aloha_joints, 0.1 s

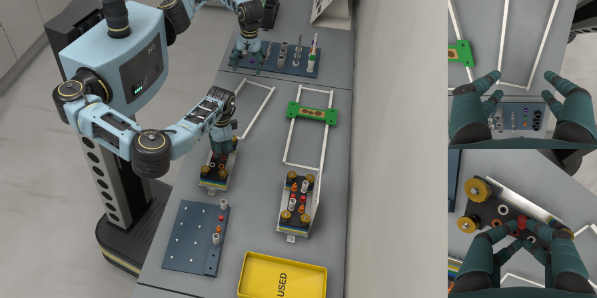R joints 89 15 -100 106 86 -80 -44, 368 20 84, 0 0 -100, -71 71 0, 9, tips 18 -13 131, 19 12 131, -19 7 129, -19 -7 129. L joints 112 104 -104 140 -88 99 -128, 296 356 170, 0 0 -100, -96 -27 0, 67, tips 19 41 131, 19 -41 131, -19 -41 131, -19 41 131. Torso joints 729. Base. Camera 798 -768 1115, -31 58 -75, 88 47 1
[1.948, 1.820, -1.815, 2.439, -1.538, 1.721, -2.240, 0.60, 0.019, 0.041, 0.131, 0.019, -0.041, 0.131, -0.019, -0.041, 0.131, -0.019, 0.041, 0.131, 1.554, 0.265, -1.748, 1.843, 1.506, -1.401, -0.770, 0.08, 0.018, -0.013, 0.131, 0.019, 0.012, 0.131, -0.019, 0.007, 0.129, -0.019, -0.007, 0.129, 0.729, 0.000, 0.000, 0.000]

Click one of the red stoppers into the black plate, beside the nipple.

[1.948, 1.820, -1.815, 2.439, -1.538, 1.721, -2.240, 0.61, 0.019, 0.041, 0.131, 0.019, -0.043, 0.131, -0.019, -0.041, 0.131, -0.019, 0.042, 0.131, 1.550, 0.264, -1.752, 1.844, 1.499, -1.396, -0.767, 0.00, 0.018, -0.008, 0.129, 0.019, 0.005, 0.127, -0.019, 0.005, 0.129, -0.019, -0.006, 0.128, 0.729, 0.000, 0.000, 0.000]
